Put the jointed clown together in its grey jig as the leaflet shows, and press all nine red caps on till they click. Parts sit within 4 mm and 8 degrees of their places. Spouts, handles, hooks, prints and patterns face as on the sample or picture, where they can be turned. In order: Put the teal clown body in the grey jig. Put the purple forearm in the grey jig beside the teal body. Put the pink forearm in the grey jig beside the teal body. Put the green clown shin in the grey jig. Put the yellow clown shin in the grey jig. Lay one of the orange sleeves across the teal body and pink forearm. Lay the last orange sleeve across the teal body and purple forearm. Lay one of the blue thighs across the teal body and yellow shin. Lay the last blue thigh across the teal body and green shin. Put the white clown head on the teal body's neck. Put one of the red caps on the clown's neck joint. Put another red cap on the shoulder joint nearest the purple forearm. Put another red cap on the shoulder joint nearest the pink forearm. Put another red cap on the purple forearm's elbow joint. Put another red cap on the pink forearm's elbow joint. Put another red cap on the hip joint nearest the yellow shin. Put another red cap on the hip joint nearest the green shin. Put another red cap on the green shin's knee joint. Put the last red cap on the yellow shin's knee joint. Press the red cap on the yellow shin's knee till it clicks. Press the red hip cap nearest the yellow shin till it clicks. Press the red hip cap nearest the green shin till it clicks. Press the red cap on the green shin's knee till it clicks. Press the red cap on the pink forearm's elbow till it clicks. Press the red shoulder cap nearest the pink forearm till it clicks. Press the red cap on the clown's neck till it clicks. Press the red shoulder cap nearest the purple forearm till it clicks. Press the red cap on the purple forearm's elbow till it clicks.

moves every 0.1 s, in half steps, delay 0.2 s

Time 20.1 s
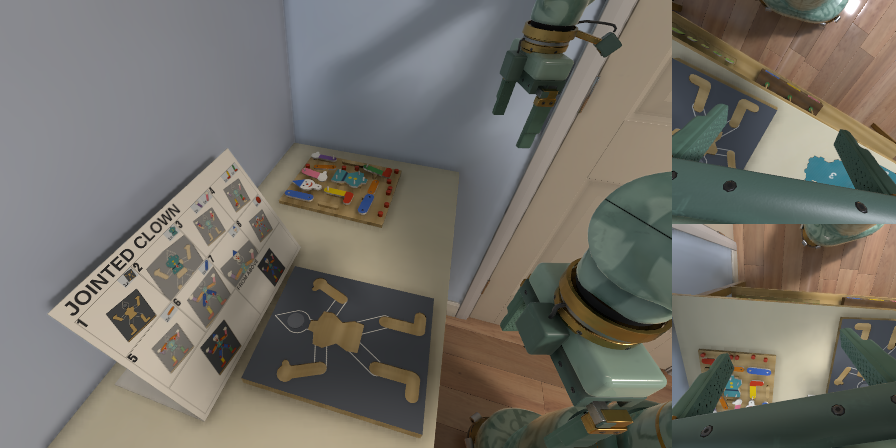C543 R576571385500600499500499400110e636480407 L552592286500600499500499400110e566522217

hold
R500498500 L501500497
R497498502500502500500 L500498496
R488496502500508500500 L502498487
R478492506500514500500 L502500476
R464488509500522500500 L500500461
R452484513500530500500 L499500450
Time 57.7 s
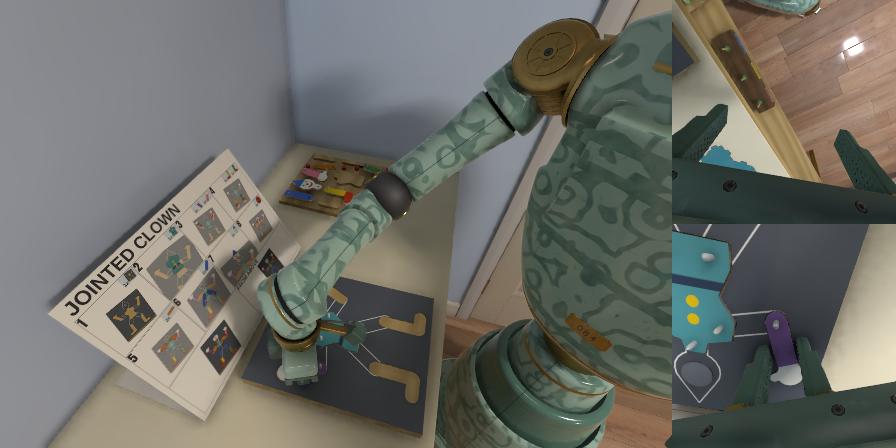C543 R487645309500600499515499401027e524597372 L553609250500600500554500416110e605532204

R500448502e488488499
R499438510
R501434522
R500440544502502500500
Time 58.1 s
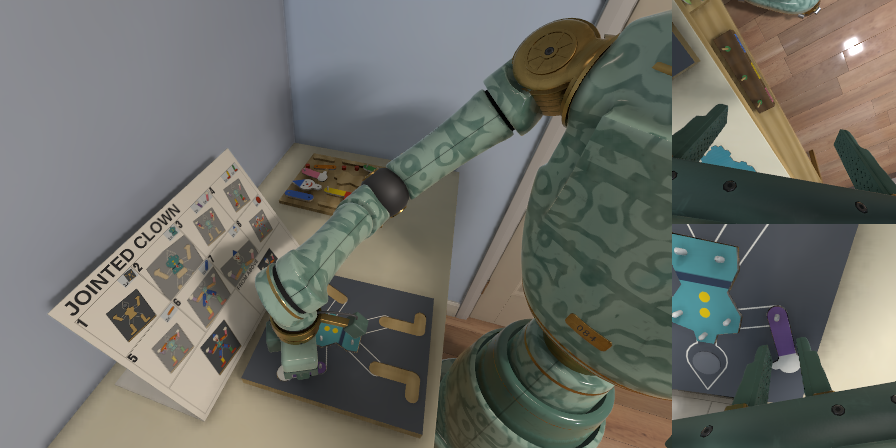C543 R487638309500600499515499401027e522596372 L553609250500600500554500416110e605532204

R496454570504504500500
R495472592504506500500
R497488606504508500500e507484590
R498498612506510498500e517486593
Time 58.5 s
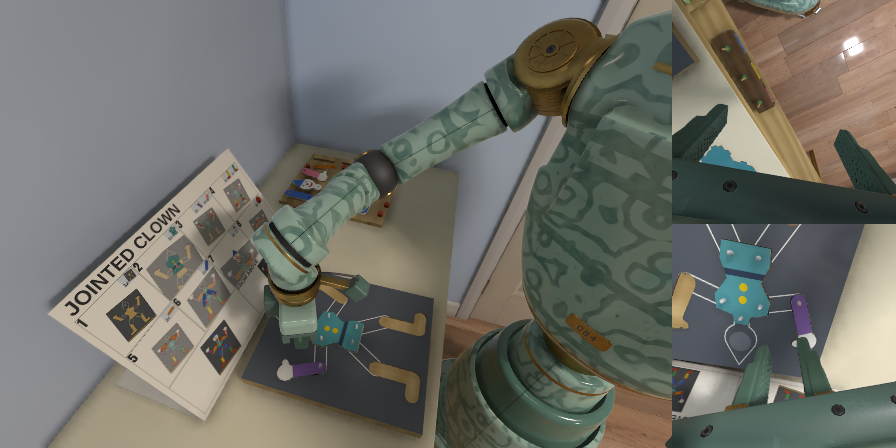C543 R486626318499600500514501401027e517590381 L553609250500600500554500416110e605532204

R498500614508510498500e521480591
R496500616508510500500e524476589
R496500616508512500500e528472588
R496500614508514500500e530468582
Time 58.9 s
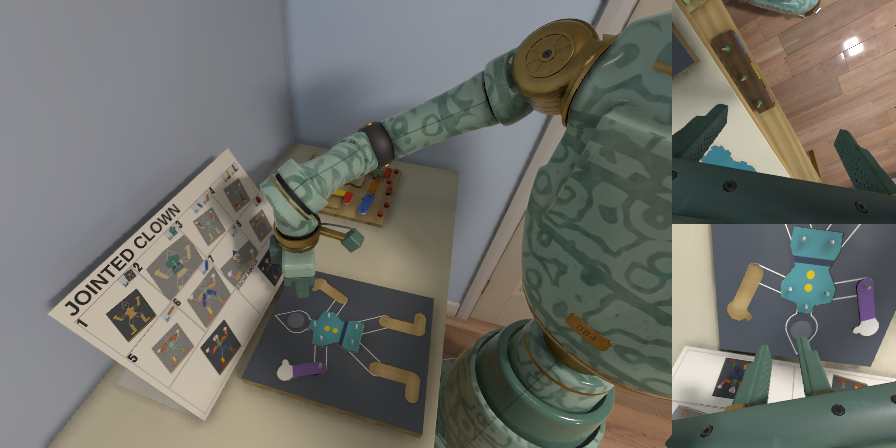C543 R485624341499600504507504400027e520586401 L553609250500600500554500416110e605532204

R494498614510514501500e532462576
R496498614510514501500e534458572
R496498614510514501500e535456566
R496500614510514501500e535456560
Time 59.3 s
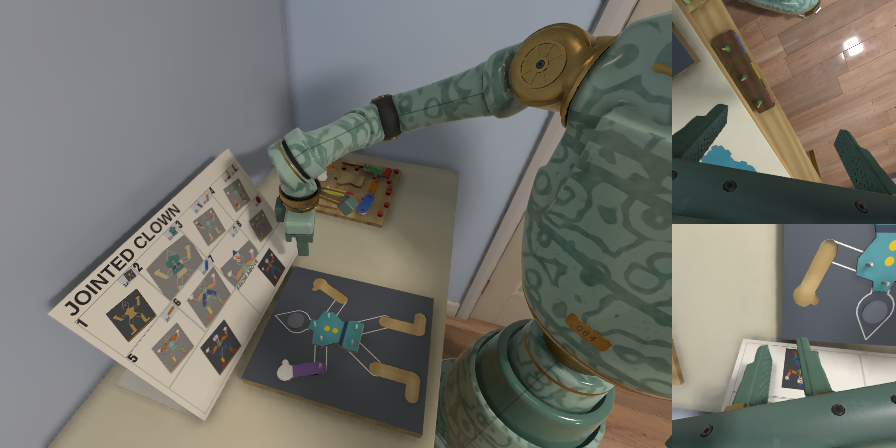C543 R484624366499599510498510401027e527580419 L553609250500600500554500416110e605532204

R496498614512514501500e535456554
R496498612512516501500e536464544
R496498614512516501500e538480534
R496498616512518499500e539496526
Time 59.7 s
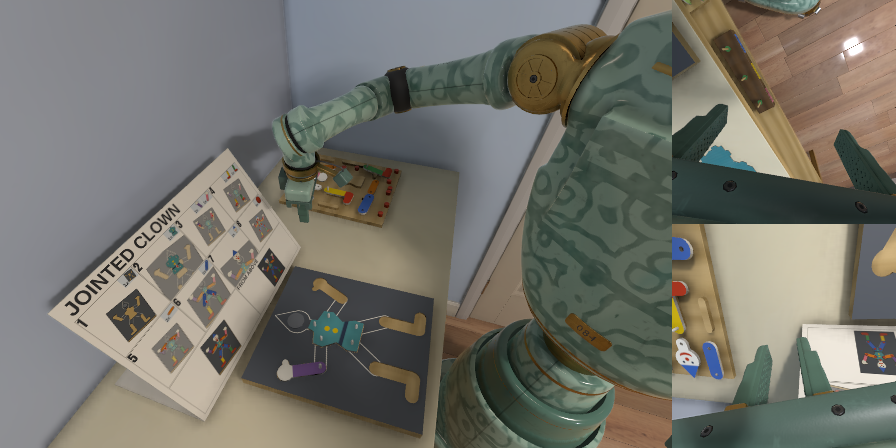C543 R483624390500599517487517402027e535570432 L553609250500600500554500416110e605532204

R498500616512518499500e535508518
R498500614512518499500e531510514
R498500614512518499500e526510509
R498504614512520497500e518512503
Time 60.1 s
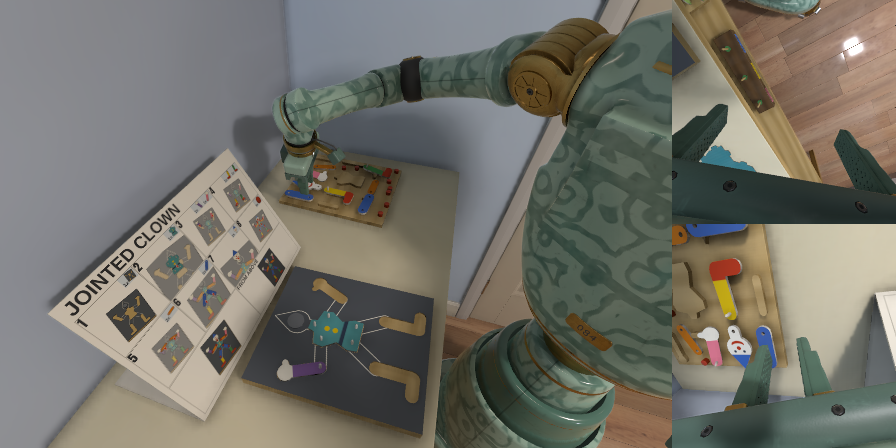C543 R482624415503597524475524406027e543569438 L553609250500600500554500416110e605532204

R498512612512520497500
R499522600512518497500
R502532582510514497500
R501540558508510498500
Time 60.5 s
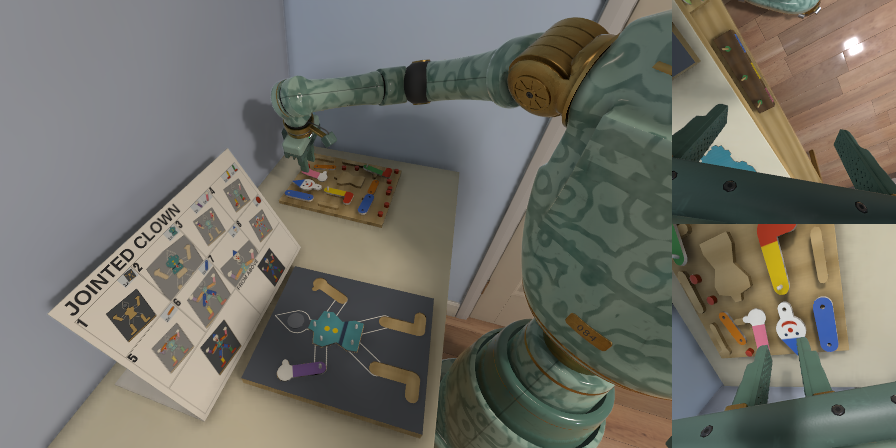C543 R481625439509595531463532413027e547571439 L553609250500600500554500416110e605532204

R500542532
R501538512
R502528502502500500500
R500518500
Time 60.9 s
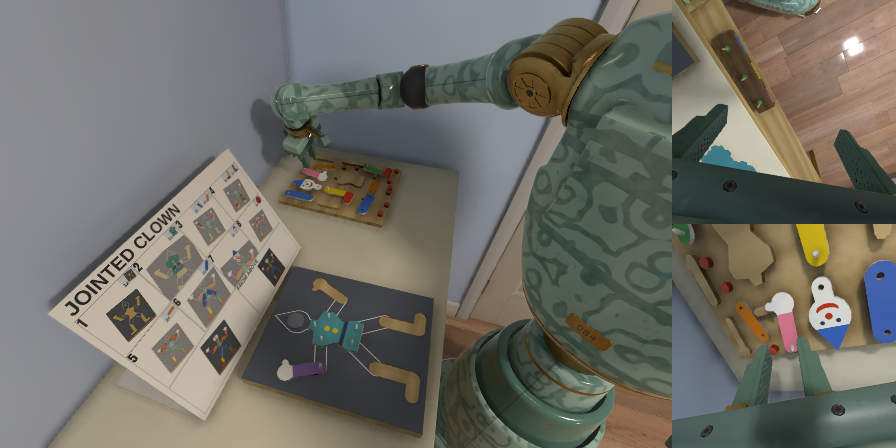C543 R481633452513593535457537417027e546573438 L553609250500600500554500416110e605532204

hold
hold
hold
hold
